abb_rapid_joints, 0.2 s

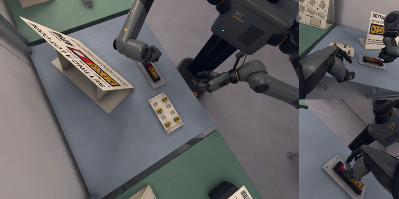R joints 96 68 -110 70 -49 106 24, 510 -299 64, 1 -1 -100, -98 20 -1, 11, tips 15 27 123, 25 65 125, 6 45 63, -14 43 56. L joints 62 65 -50 122 -110 51 -88, 468 -44 121, -11 -72 -68, -99 1 15, 17, tips 16 -23 123, 26 -70 125, 6 -44 75, -13 -40 66. Torso joints 554. Base. Camera 878 -118 715, -29 -8 -95, -58 81 11
T_ROB_R: MoveAbsJ [96.4,67.9,-110.0,69.8,-49.0,106.5,24.4], vmax, fine, tool0;
T_ROB_R: g_MoveTo 11.3;
T_ROB_R: Set_thumb [15.4,27.1,123.4];
T_ROB_R: Set_index [25.1,64.5,125.0];
T_ROB_R: Set_middle [5.6,45.3,63.5];
T_ROB_R: Set_ring [-13.6,43.0,56.1];
T_ROB_L: MoveAbsJ [61.5,65.0,-50.3,122.1,-109.6,51.1,-87.5], vmax, fine, tool0;
T_ROB_L: g_MoveTo 16.8;
T_ROB_L: Set_thumb [16.3,-23.4,123.3];
T_ROB_L: Set_index [25.6,-69.7,125.0];
T_ROB_L: Set_middle [5.6,-43.6,74.5];
T_ROB_L: Set_ring [-13.1,-40.1,66.4];
Set_torso [553.8];
Set_base [0.0,0.0,0.0];

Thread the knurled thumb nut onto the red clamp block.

T_ROB_R: MoveAbsJ [93.8,73.5,-108.6,71.4,-40.2,98.8,43.1], vmax, fine, tool0;
T_ROB_R: g_MoveTo 0.0;
T_ROB_R: Set_thumb [16.3,30.1,122.4];
T_ROB_R: Set_index [24.1,61.5,124.0];
T_ROB_R: Set_middle [5.6,45.3,63.4];
T_ROB_R: Set_ring [-13.4,42.5,56.5];
T_ROB_L: MoveAbsJ [61.5,64.9,-50.3,122.2,-109.7,51.1,-87.5], vmax, fine, tool0;
T_ROB_L: g_MoveTo 16.9;
T_ROB_L: Set_thumb [16.4,-23.3,123.4];
T_ROB_L: Set_index [25.5,-69.7,125.0];
T_ROB_L: Set_middle [5.6,-43.8,74.2];
T_ROB_L: Set_ring [-13.2,-40.2,66.1];
Set_base [0.1,0.0,0.0];
